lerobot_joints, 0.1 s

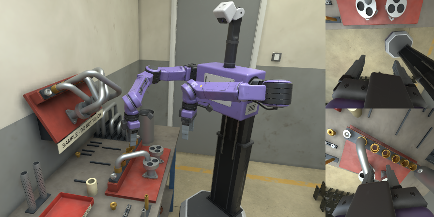R joints 95 15 75 62 -52 -101 87, 613 -100 995, 0 -9 -100, -18 -98 9, 37. L joints 109 35 75 117 -48 -96 48, 404 72 1051, 0 0 -100, -87 -50 0, 81. Torso joints 821. Base. Camera 1061 717 1523, -57 -74 -36, -79 61 2
{"right_j1.pos": 95.0, "right_j2.pos": 15.2, "right_j3.pos": 75.0, "right_j4.pos": 61.6, "right_j5.pos": -51.8, "right_j6.pos": -100.9, "right_j7.pos": 86.8, "right_grip.pos": 39, "left_j1.pos": 109.0, "left_j2.pos": 35.3, "left_j3.pos": 75.4, "left_j4.pos": 117.1, "left_j5.pos": -48.5, "left_j6.pos": -95.9, "left_j7.pos": 47.8, "left_grip.pos": 86, "t1.pos": 820.6, "forward.pos": 0.0, "left.pos": 0.0, "turn_left.pos": 0.0}

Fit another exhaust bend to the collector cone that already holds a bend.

{"right_j1.pos": 99.1, "right_j2.pos": 30.7, "right_j3.pos": 73.7, "right_j4.pos": 81.6, "right_j5.pos": -57.5, "right_j6.pos": -101.2, "right_j7.pos": 83.2, "right_grip.pos": 43, "left_j1.pos": 109.0, "left_j2.pos": 35.4, "left_j3.pos": 75.4, "left_j4.pos": 117.2, "left_j5.pos": -48.4, "left_j6.pos": -96.0, "left_j7.pos": 47.8, "left_grip.pos": 86, "t1.pos": 820.2, "forward.pos": 0.0, "left.pos": 0.0, "turn_left.pos": 0.0}
